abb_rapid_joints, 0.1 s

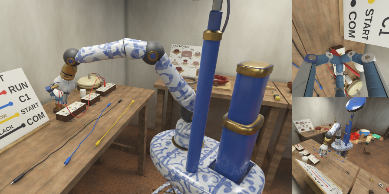R joints -54 30 -9 72 -11 54 60, 526 423 141, 45 14 -88, 89 -19 42, 1, tips 0 -7 130, 8 3 133, -9 3 133. Torso joints 358. Base. Camera -370 763 542, 64 -66 -39, -71 -70 3
MoveAbsJ [-53.6,30.1,-9.4,71.6,-10.6,54.1,59.7], vmax, fine, tool0;
g_MoveTo 1.1;
Set_thumb [0.0,-7.3,130.2];
Set_index [8.2,2.7,133.4];
Set_middle [-9.2,3.1,133.2];
Set_torso [357.6];
Set_base [0.0,0.0,0.0];

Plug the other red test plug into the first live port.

MoveAbsJ [-56.6,27.3,-14.8,81.2,-18.1,41.4,55.4], vmax, fine, tool0;
g_MoveTo 0.0;
Set_thumb [0.0,-0.6,126.2];
Set_index [-7.9,-4.5,120.2];
Set_middle [5.8,-3.0,121.1];
